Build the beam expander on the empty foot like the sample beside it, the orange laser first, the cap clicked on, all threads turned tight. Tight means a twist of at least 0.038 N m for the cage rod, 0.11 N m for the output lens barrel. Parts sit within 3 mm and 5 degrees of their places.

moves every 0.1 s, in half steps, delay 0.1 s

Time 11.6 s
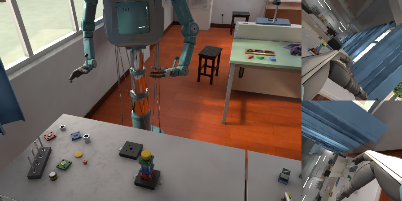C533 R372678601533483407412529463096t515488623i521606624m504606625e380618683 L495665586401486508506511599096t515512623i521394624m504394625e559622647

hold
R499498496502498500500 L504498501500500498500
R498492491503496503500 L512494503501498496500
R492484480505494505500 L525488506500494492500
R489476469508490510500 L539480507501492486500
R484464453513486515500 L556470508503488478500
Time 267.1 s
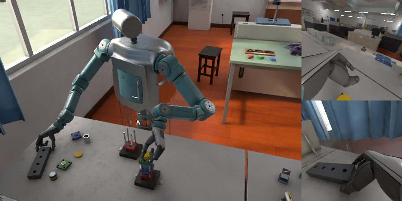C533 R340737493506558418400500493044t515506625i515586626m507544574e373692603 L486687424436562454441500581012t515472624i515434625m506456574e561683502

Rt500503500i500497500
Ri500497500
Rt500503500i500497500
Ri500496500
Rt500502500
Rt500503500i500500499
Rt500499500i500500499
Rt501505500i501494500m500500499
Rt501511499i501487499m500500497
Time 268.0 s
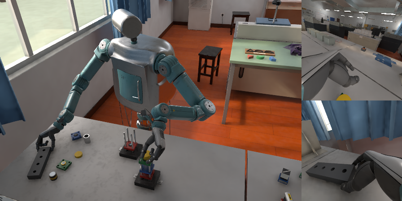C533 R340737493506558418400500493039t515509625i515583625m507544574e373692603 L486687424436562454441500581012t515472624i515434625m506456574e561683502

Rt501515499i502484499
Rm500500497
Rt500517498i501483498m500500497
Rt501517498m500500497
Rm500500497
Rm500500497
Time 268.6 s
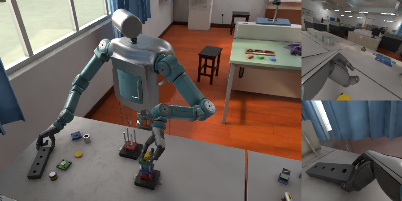C533 R340737493506558418400500493037t515510624i515580625m507544568e373692603 L486687424436562454441500581012t515472624i515434625m506456574e561683502

R500498500
R500494500m500500497
hold
R498492500m500500497
hold
R500496500
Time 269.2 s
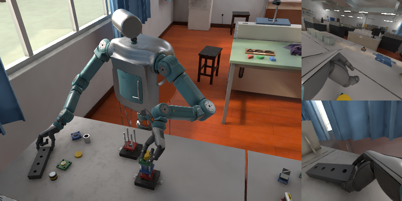C533 R340736493506558418400500493037t514511624i515580625m507544564e372692603 L486687424436562454441500581012t515472624i515434625m506456574e561683502

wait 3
R500500500
R500502500
R500504500
R500504500t502512499i502487498m500501499
Rt501504500i501496500m500501500
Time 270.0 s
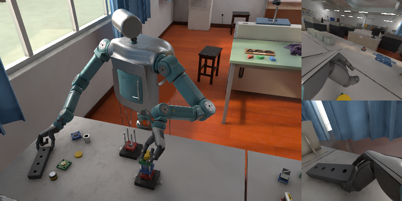C533 R340736493506558418400500493037t514511624i514580625m507544563e373692603 L486687424436562454441500581012t515472624i515434625m506456574e561683502

Rt500499500i500501500m500499500
R500500500t500499500i500502500m500499501
Rt500498500i500502500
Rt500498500i500502500
Rt500495500i500507500m500500502
Rt501492500i500510500m500500506
Rt501494500
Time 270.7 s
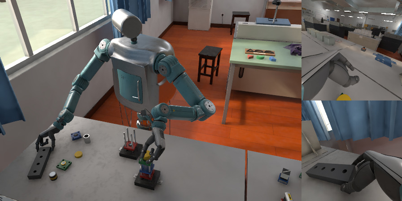C533 R340737492506557418400500493047t514504624i515588626m507544566e373692603 L486687424436562454441500581012t515472624i515434625m506456574e561683502

Rm500500506
Rm500500505
Rm500500504
hold
Rm499500502
R500498500
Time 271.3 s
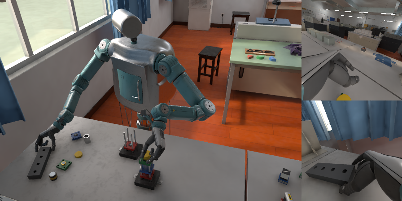C533 R340737493506557418400500493052t515501624i515593625m507543574e373692603 L486687424436562454441500581012t515472624i515434625m506456574e561683502

R499490504t500504500i501496500m499500500
R500478508t500501500i500499500m501500500
R498460516t500504500i500496500m500500499
R497448524500496500500t500499500i500501500m501500500e467474538
R497444532500486500500i500501500e456462550
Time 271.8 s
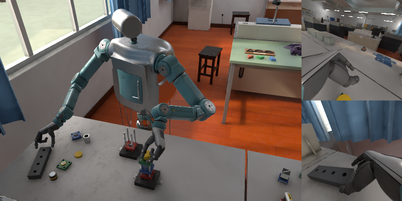C533 R340729496507558418400500492048t515504624i515590625m506543574e369689608 L486687424436562454441500581012t515472624i515434625m506456574e561683502

R494446538500478500500m500500501e452452557
R492448543500470500500e454444561
R492448543500466500500e454434559
R493456539498470500500e460436549
R493464531498476500500e471444537
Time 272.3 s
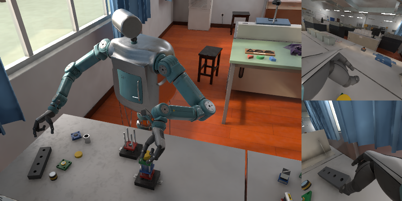C533 R339716507526557422405499468050t515502624i515591625m506543575e357674622 L486687424436562454442500581012t515472624i515434625m506456574e561683502

R495476521500484500500
R497484512500490500500
R499496506
R500498502500498500500
hold
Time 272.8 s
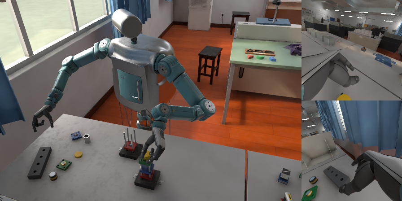C533 R339712510533557425408499460050t515502624i515591625m506543575e354669626 L486687424436562454441500581012t515472624i515434625m506456574e561683502

hold
hold
R498494500e504500501 L500494500e488514508
R500480500e511504505 L500480500e465532521
R500464500e521502505 L502464502e444536531
R500450500e525494506 L502452502e434524530
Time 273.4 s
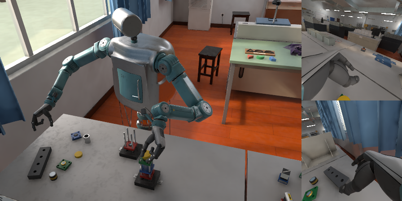C533 R338708510533557425408499460050t515502624i515591625m506543575e356669627 L486682424436562454442500581012t515472624i515434625m506456574e554688505

R500444500e524488503 L500444500e429510525
R502450500e522486501 L498450498e438496521
R500458500e523484499 L498458500e446488521
R500462500e523484497 L500460500e448486523
R500466500e526488494 L500466500e443484526
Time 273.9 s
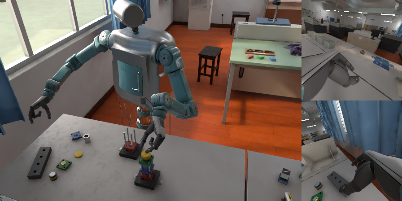C533 R339695510533557425409499460050t515502624i515591625m506543575e363664627 L486669424436562454442500581012t515472624i515434625m506456574e538687511

R500478500e528496492 L498478498e440488530
R498494500e524508493 Le450500524
R500502500e511512496
Re502508498 L500502500
R500498500500500500500
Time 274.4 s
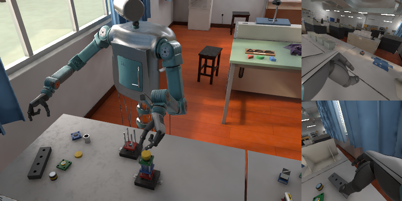C533 R338692510533557425408500460050t515502624i515591625m506543575e367665626 L486667424436562454442500581012t515472624i515434625m506456574e529686515

R500498500
B499501502
B496507511
B492515525
B487524539
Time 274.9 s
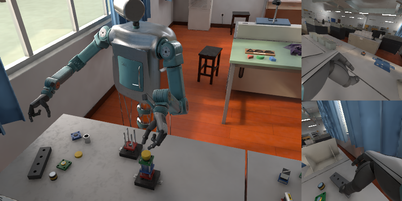C533 R344692505536557426410500456050t515502624i515591625m506543575e369665621 L495667424438562452439500579012t515472624i515434625m506456574e535686516

B482531552
B479537562
B476541568
B475543572
B474543573
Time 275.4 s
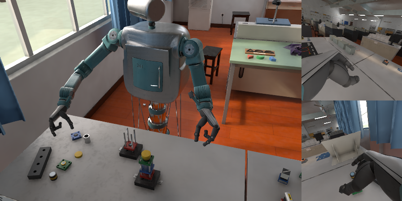C533 R393692473552557437423500437050t515502624i515591625m506543575e389665592 L558667430451562439422500563012t515472624i515434625m506456574e575686529

B475541570
B478537563
B481532554
B485525543
B490517530
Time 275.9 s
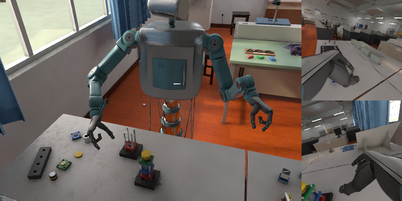C533 R445692455565557450439500421050t515502624i515591625m506543575e414665570 L615667450466562429410500544012t515472624i515434625m506456574e609686550

B496509515
hold
hold
R498500500
hold
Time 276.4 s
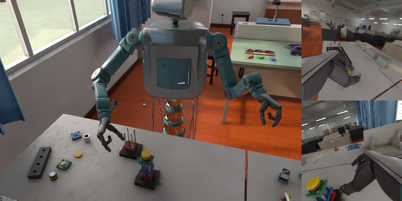C533 R450692453566557451441500419050t515502624i515591625m506543575e417665567 L621667452468562428409500541012t515472624i515434625m506456574e613686553

hold
hold
hold
hold
R495504505
R485508511500498500500
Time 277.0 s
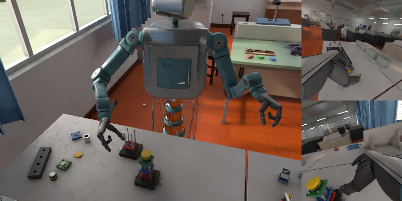C533 R450692453566557451441500419050t515502624i515591625m506543575e417665567 L621667452468562428409500541012t515472624i515434625m506456574e613686553

R472516523500494500500
R464524533500490500500
R457532546502488500500
R453538555502486500500
R457546564500486500500e467466538
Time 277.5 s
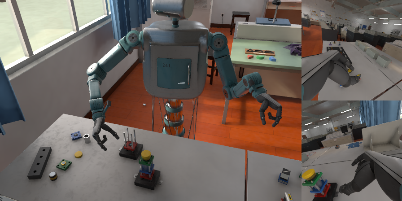C533 R441699463570558458449500414050t515502624i515591625m506543575e408656574 L621667452468562428409500541012t515472624i515434625m506456574e613686553

R466550568500488500500e485500548
R493552570500486500500
R517552571502484502500
R540550566500484502500
R552546561500486500500
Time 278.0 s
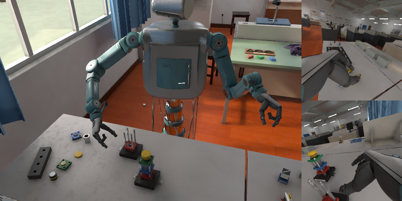C533 R440713482574559467459500409050t515502624i515591625m506543575e408661587 L621667452468562428409500541012t515472624i515434625m506456574e613686552

R555540549500488500500
R547530537500488500500
R535520526
R523512515502496500500
R511506507
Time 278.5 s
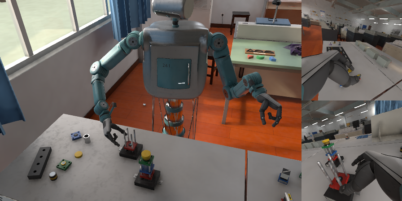C533 R451720491576559473467500406050t515502624i515591625m506543575e410665592 L621667452468562428409500541012t515472624i515434625m506456574e613686552

R503502503500498500500
hold
hold
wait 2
Re505506503
Re516518510
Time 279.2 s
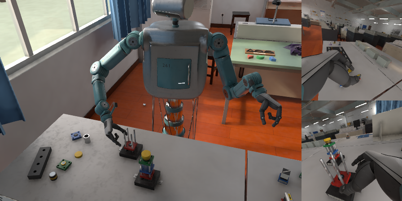C533 R452720492577559474468500405050t515502624i515591625m506543575e411666593 L621667452468562428409500541012t515472624i515434625m506456574e613686552

Re526528514
Re531534515
R500500498e535538516
Re538538513
R500500500
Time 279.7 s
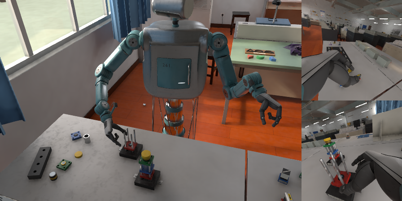C533 R452720492577559474468500405050t515502624i515591625m506543575e419675597 L621667452468562428409500541012t515472624i515434625m506456574e613686553

hold
hold
hold
hold
R506506499
R511512496
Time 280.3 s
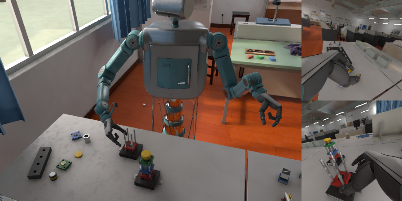C533 R452721492576559474468500405050t515502624i515591625m506543575e420675597 L621667452468562428409500541012t515472624i515434625m506456574e613686553

R520520494
R525524491
R524522493
R518516494
R515514495
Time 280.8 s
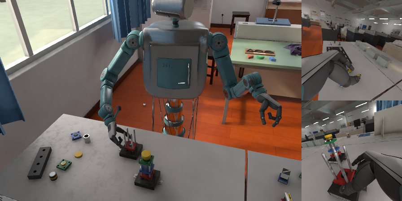C533 R458726490577559474468500405050t515502624i515591625m506543575e424679595 L621667452468562428409500541012t515472624i515434625m506456574e613686553

R515514495
R513512495
R511510496
hold
R502504500
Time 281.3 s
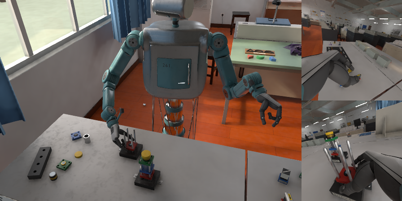C533 R461729489577559474468500405050t515502624i515591625m506543575e427680593 L621667452468562428409500541012t515472624i515434625m506456574e613686553

hold
Rt500505500i500495500
hold
hold
Rt500504500i500495500
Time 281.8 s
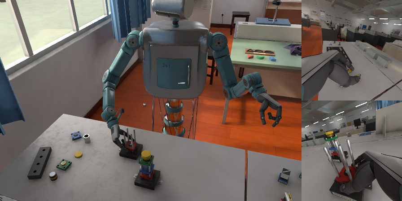C533 R461729489576559474468500405044t515506624i515587625m506543575e427681593 L621667452468562428409500541012t515472624i515434625m506456574e613686553

Rt500504500i500495500
Rt500504500
Rt500504500i500495500
Rt500504500i500495500
Ri500495500
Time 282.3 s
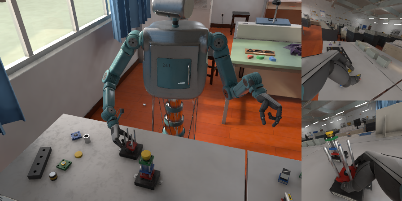C533 R461729489576559474468500405035t515512624i515581626m506543575e427681593 L621667452468562428409500541012t515472624i515434625m506456574e613686553

Rt500503500i500501500
Rt500503500i501496500m500500499
Rt500512499i501487499m500500497
Rt501520497i502478496
Rt501521496i502477495m500500497
R500496500t501523496i502475495m500500497
R500488500m500500497
R500484500t502523496m500500497
R500484500i503476495m500500497
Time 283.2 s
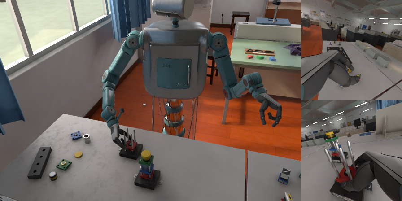C533 R461727489576559474468500405032t515514624i514579625m506544569e426680593 L621667452468562428409500541012t515472624i515434625m506456574e613686553

R500488500
R500492502m500500497
hold
Rm500500497
hold
hold
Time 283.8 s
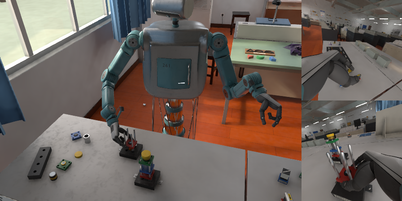C533 R461725489576559474468500405032t515514624i514579625m506544564e425679594 L621667452468562428409500541012t515472624i515434625m506456574e613686553

R500494500m500501499
R500486500
R500472500
R500462502
R500452502
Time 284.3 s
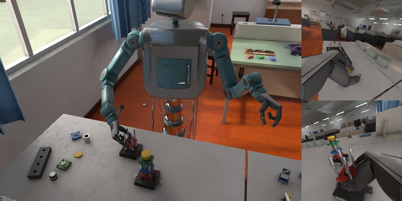C533 R461720489576559474468500405033t515514624i514579625m506545563e423677594 L621667452468562428409500541012t515472624i515434625m506456574e613686553

R500448500
R500446500
R500446500
R500446500
R500446500
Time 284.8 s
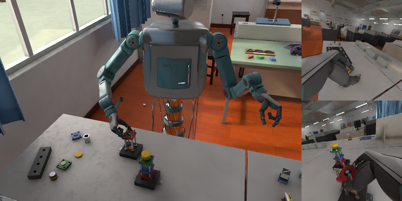C533 R461707489576559474468500405033t515514624i514579625m506545563e419674596 L621667452468562428409500541012t515472624i515434625m506456574e613686553

R500450502
R500456500
R500468500
R500480500
R500490500
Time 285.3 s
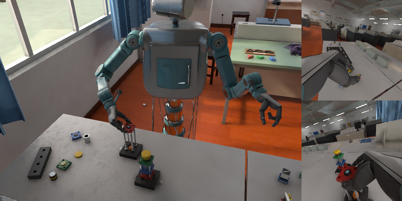C533 R461697489576559474468500405033t515514624i514579625m506545563e416672596 L621667452468562428409500541012t515472624i515434625m506456574e613686553

hold
hold
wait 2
R499498496500502500500
R494496490500504500500
R490492481500508500500
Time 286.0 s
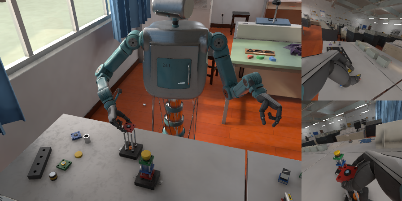C533 R460696488576559473466500406033t515514624i514579625m506545563e417672595 L621667452468562428409500541012t515472624i515434625m506456574e613686553

R484488472500512500500
R478484462500518500500
R469482454500522500500
R461480452500526500500
R453482455500528500500
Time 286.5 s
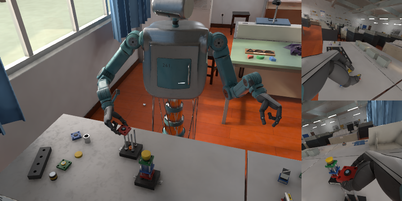C533 R453692477571559461451500413033t515514624i514579625m506545563e421676589 L621667452468562428409500541012t515472624i515434625m506456574e613686553

R448488466500528500500
R449496480500524500500
R452512495500524500500
R458530505500526500500
R462550514500528500500
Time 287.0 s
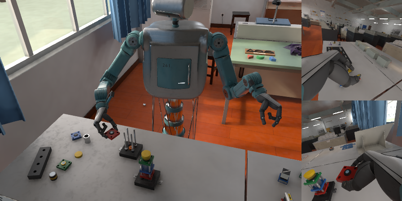C533 R441692472561559447434501425033t515514624i514579625m506545563e424678587 L621667452468562428409500541012t515472624i515434625m506456574e613686553

R465564521500532502500
R467576528500534502500
R473580531500534500500
R477582530500532500500
R477580528500530500500
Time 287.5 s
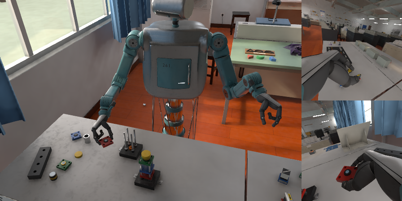C533 R431711478543559432415500447033t515514624i514579625m506545563e440688595 L621667452468562428409500541012t515472624i515434625m506456574e613686553

R480572524500528500500
R485564523500526500500e558514505
R488552518500520502500
R491542512500514502500
R494532507500510500500
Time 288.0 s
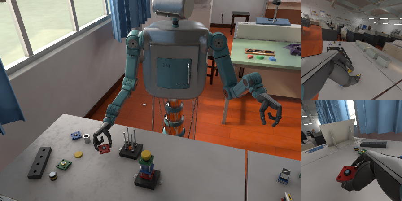C533 R426729484526559423405500468033t515514624i514579625m506545563e459693597 L621667452468562428409500541012t515472624i515434625m506456574e613686553

R497524505
R497522503500504500500
R500520502
R500520500
R500520500
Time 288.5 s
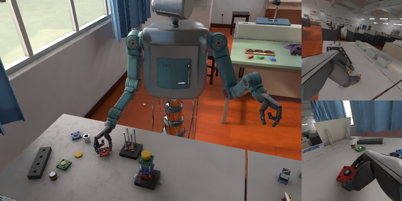C533 R426735484524559423404500471033t515514624i514579625m506545563e463694595 L621667452468562428409500541012t515472624i515434625m506456574e613686553

R500516500
R500512500
R498508500
hold
hold
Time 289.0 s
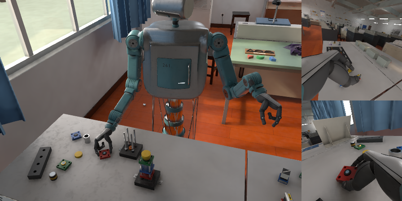C533 R425738484524559422404500471033t515514624i514579625m506545563e463694594 L621667452468562428409500541012t515472624i515434625m506456574e613686553

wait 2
Rt501512499i502488499
Rt499500500i500499500
Rt500499500i500501500
Rt500499500i499501500
Rt500498500i500502500
Rt500498500i500502500
Rt500492500i500509500m500499504
Rt500492500i500509500m500500506
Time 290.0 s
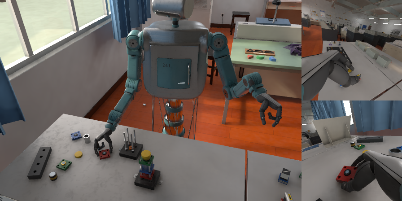C533 R425738484524559423404500471038t515511625i514582625m506545563e463694594 L621667452468562428409500541012t515472624i515434625m506456574e613686553

Rt500494500m500500506
Rm500500506
Rm500500505
Ri501500500m500499504
hold
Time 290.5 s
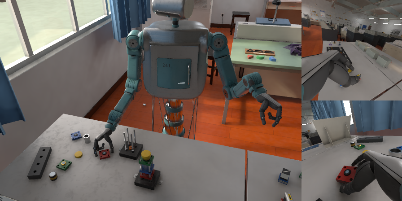C533 R425738484524559423404500471049t515503625i514590625m506544572e463694594 L621667452468562428409500541012t515472624i515434625m506456574e613686553

hold
R499494504m500500501
R497486512
R495474521502500500500t501505500i500495500
R491460533t501510500i500489500
R487454548506498501500t500511500i500488500
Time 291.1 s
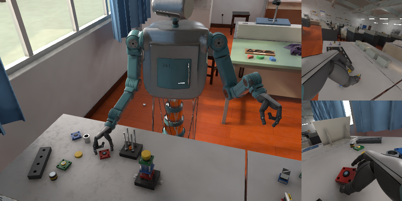C533 R425734488524559423404500471046t515505625i515588625m506543574e462693600 L621667452468562428409500541012t515472624i515434625m506456574e613686553

R485454560513498505500t500510500i500489500e452484567
R494458564519496506500t500510500i500488500e448480568
R510464564523496507500t500509500i500488500e466480560
R537474555525496508500t500509500i500493500
R566482545527496508500t500509500i500494500
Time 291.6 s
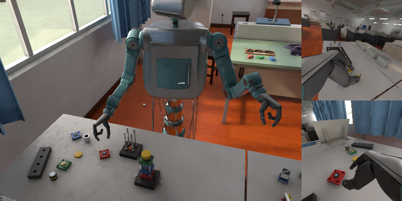C533 R424723504522571433405500469021t515520625i515569626m506543574e454689616 L621667452468562428409500541012t515472624i515434625m506456574e613686553

R584494527529494508500t500504499i500494499m500500499e518502510
R587504507526494510500t500501500i500497500m500501500e507506487
R580510489525496510500t500501500i500498500e500510465
R572514479521496507500t501509498i501492498m500500499e503512451
R562516471519496506500t500502500i500501500m500499500e495510441
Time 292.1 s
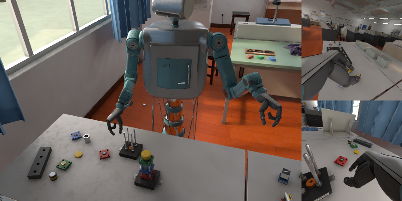C533 R445724508517586453406500465013t515526624i516564626m506544574e457691611 L621667452468562428409500541012t515472624i515434625m506456574e613686553

R554518467519496506500t500501500e496510438
R543514471515498505500i499505501m500500501e494506443
R529510480510498502500e495502460
R515504489e493500478
R507504495502500500500
